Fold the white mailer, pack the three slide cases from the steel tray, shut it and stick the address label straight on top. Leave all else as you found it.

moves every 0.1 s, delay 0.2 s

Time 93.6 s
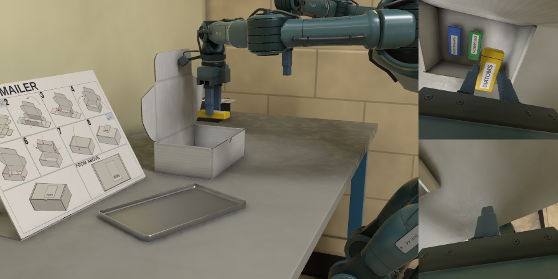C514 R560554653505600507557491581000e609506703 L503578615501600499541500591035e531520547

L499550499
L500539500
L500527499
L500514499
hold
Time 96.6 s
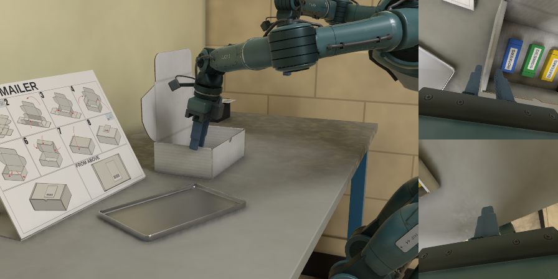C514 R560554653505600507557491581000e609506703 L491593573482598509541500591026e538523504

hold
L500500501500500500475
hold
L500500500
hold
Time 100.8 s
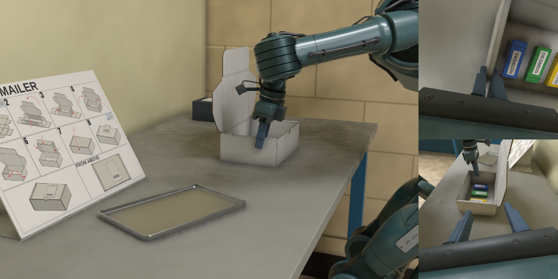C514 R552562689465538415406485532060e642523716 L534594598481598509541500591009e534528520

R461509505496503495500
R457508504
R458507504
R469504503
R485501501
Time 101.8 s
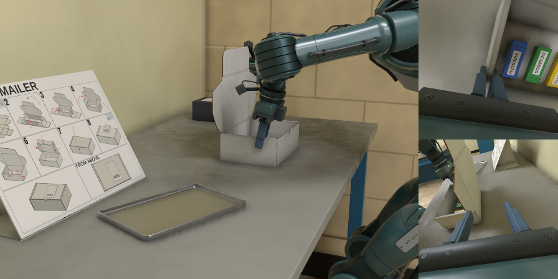C514 R529568692462534414408500540060e613529704 L534594598481598509541500591009e534528520

R501500500
hold
hold
R500501497
R497508485500501500500
R496515473
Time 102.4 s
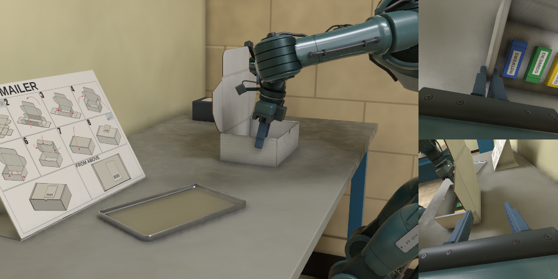C514 R530568692462534414408500540060e614529705 L534594598481598509541500591009e534528520

R505513473
R517506480
R523499483e531494517
R522497480e528493514
R517494475e523494510
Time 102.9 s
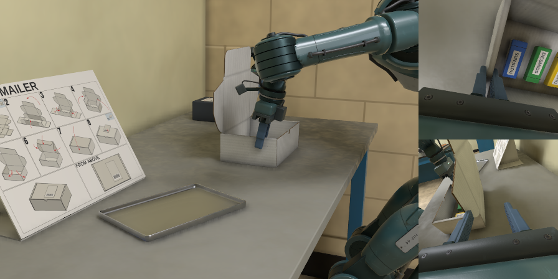C514 R534572680461534414409500541060e625530710 L534594598481598508541500591009e533528520

R511493472e515494507
R503490472
R495488472
R489488474
R486490475
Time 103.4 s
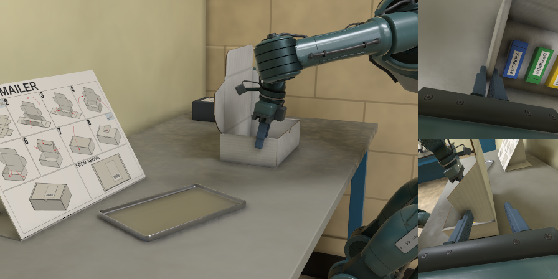C514 R537567665462534414409500541060e631527713 L534594598482598510541498591009e534528519

R484491477
R485493480
R490497488
hold
hold
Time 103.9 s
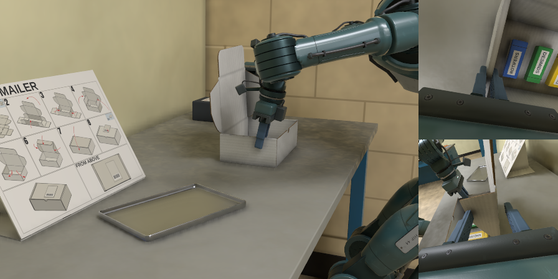C514 R531564656462534414409500540060e624526711 L534594598481598508540500592009e533528520

R500500500500501500460
R500500500500500500460
R500500500500500500460
R499500500500500500460
R500500500500500500490
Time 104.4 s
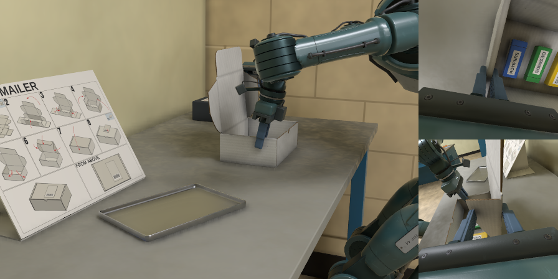C514 R531564656462534414409500541039e624526711 L534594598481598508540500592009e533528520

R500500500500500500470
hold
hold
hold
hold
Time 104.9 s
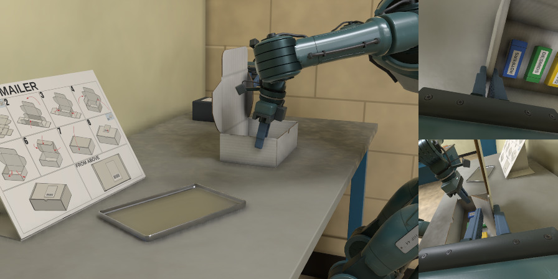C514 R531564656462534414409500541012e624526711 L534594598481598508540500592009e533528520

hold
hold
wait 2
L500500500500500500517
hold
hold
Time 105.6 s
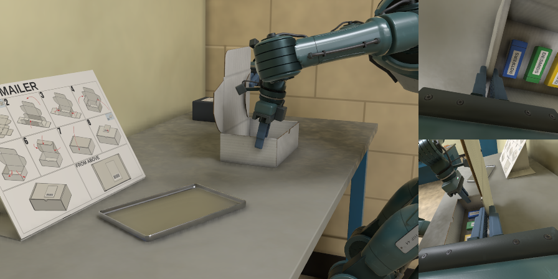C514 R531564656463534414408500540006e624526710 L534594598481598508541500591011e533528520

hold
hold
hold
L501491499e499492498
L504473497e498483495
L498465490506500496490
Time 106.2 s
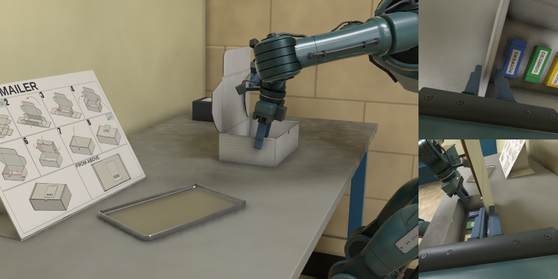C514 R531564656462534414408500540005e624526711 L534593598481598508541500591026e533527520

L485471479516502488500
L473478470525503482483
L467479467529504480500
L462479473528503482492
L458481484526503484500
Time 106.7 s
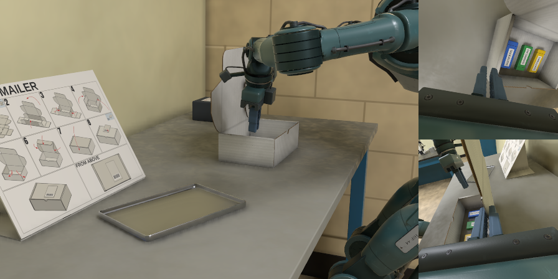C514 R531564656462534414409500541005e624526711 L526578587505592539540463584006e544522493

L454484498523503485500
L451486511520503486500
L454488521517502489500
L464491525514501491500
L482496530509501494500e485507534
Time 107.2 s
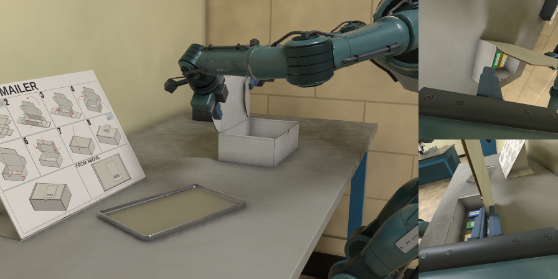C514 R531564656462534414409500541005e624526711 L499569589530563572526422557000e541528498

L501500535
L509501530501500500500
L507502515
L502501503
hold
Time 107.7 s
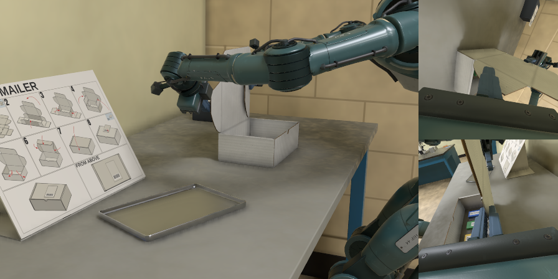C514 R531564656462534414409500541005e624526711 L499568601533557575523418552000e537531510

hold
L511499494500502500500
L521497489500503500500
L527495491500503500500
L528494498
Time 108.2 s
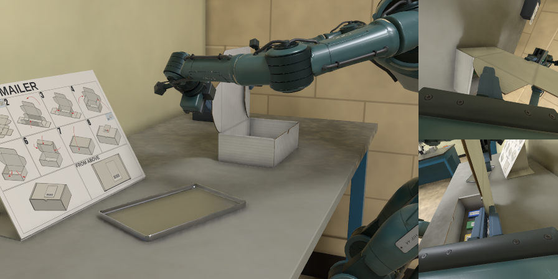C514 R531564656463534414408500539006e624526710 L505567598535557574525418552000e539531505

L528493506
L527491511
L523489517e499494499
R499501499 L519490520
R503502497504502505500 L515495513
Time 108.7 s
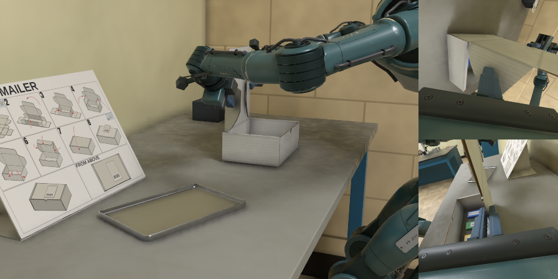C514 R531564656463533413408500539006e624527710 L517564602535558574525418552000e541529499

R508502495506502511500 L513501503
R512503493508502515500 L512506495
R515504492509502518500 L514509493
R517506492510502520500 L514511493
R517507492510501522500 L515512494
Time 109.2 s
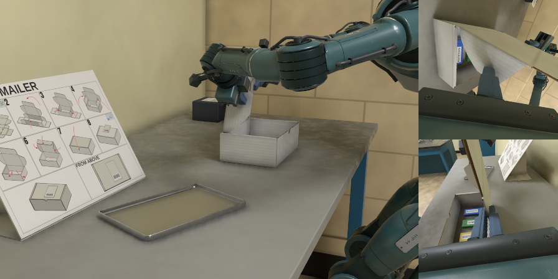C514 R536564653455534417411478539006e632527713 L525565603536557574525418552000e543529497

R517509492510500522500 L514514494
R517511491510500522500 L514515495
R516513492510501522500 L512516495
R514514492509501522500 L510517495
R512513493509500519500 L509516496
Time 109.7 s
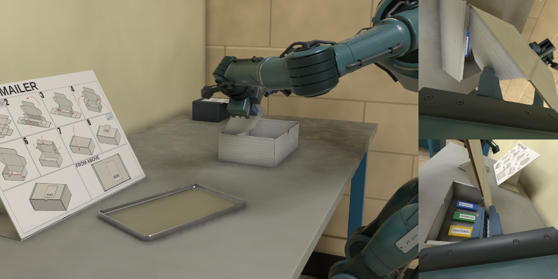C514 R544569649442529424427439532006e645533715 L532573600536557574525418552000e546531492

R509511495508500516500 L507510495
R505507497505500510500 L504487488499499502500
L502462481497497505500e510475480
R500501499 L506448485493494511500e511466478
L513449495490492516500
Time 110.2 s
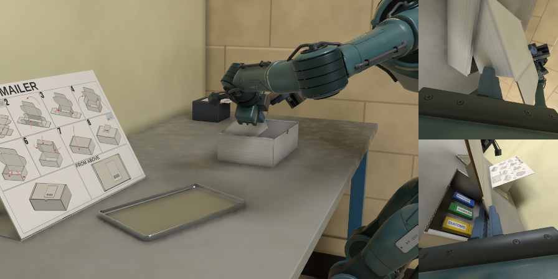C514 R548573647437524426443422524006e651539713 L535569594532560574527420553000e550528486

L518458510490492517500
L520470523491492515500
L524483538492493512500
L526494547492494511500
L527498552493494511500e460489572
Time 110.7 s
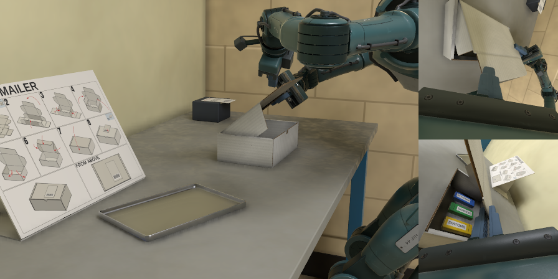C514 R548573647437524426443422524006e651539713 L545550601503577564538440570000e544517491

L527498552493493512500e466485583
L527498551493494511500e477483589
L528499551494494511500e489481592
L526502546495495510500
L523506538495496509500
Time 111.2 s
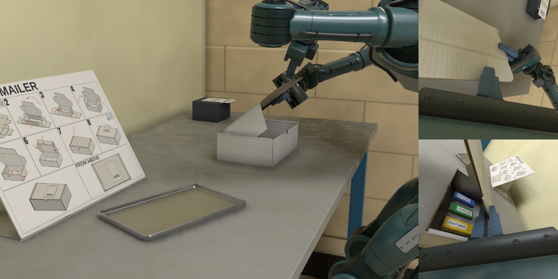C514 R548573647437524426443422524005e651540713 L561550630477582552541460582000e530509535

L518515520497497505500
L514524504
L511530496
L508533496
Re500499500 L501534499e500517500
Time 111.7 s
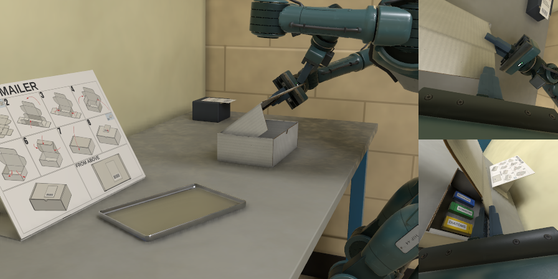C514 R549574647437524426443421523005e651540713 L569558637469582548540466585000e533510556

L494533502
R500499499499501501500 L489529504
R501500499499500502500 L486524505
R502501498500500503500 L485520506
R503502498501500504500 L484517506
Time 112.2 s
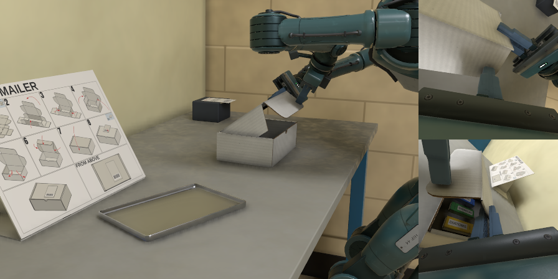C514 R549574647436523427444420523005e651540713 L566573639469582548541465585000e533518556

R504504497502500507500 L488515505
R506507497503499510500 L493513502
R507510497504499512500 L500512499
R507512497505500512500 L504511497500500500500e501505501
R507513497506500513500 L509510495e501504502
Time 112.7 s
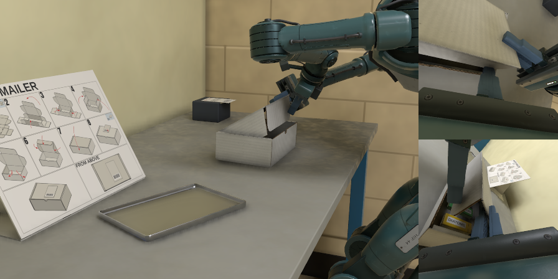C514 R550576646433518428456412518006e655545711 L562580640470582548541466585000e533523555

R506513497505499512500 L511509495
R504509498503499508500 L507506496
hold
hold
L500500500
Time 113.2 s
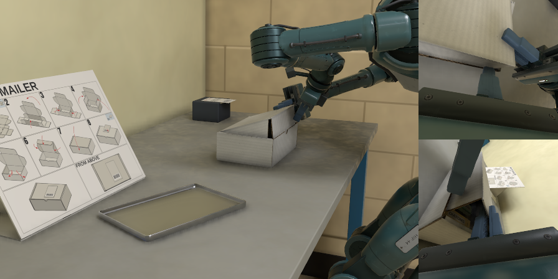C514 R552580645431513429471405511006e659552707 L566584638470582548541466585000e534525556

L501497500
L503481496499501498500
L503465491498501496500
L491469485498501496500e492477476
L476483481498502496500
L465492478498502495500
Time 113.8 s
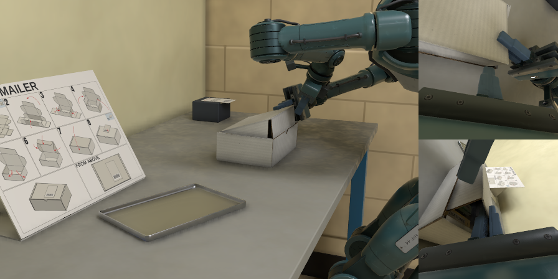C514 R552581645431513429471405511006e659553707 L566574636474584547540466585000e532518551

R500500500500500500516 L464495478498501495500
L472504483498501497500
R500499500 L483512490499501498500
R501499501 L492511495
R503498504
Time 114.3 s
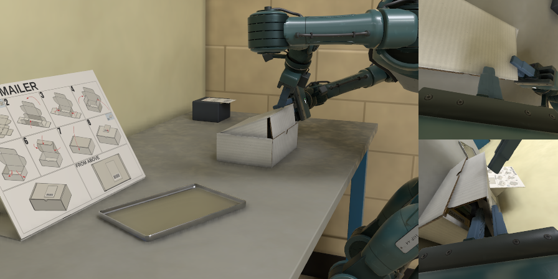C514 R552581645431514429471405511022e659552707 L551572626481587545540465585000e530517532

R512497513
R521495522
R525495527
R525496527 L501504499
R525496527 L503511498
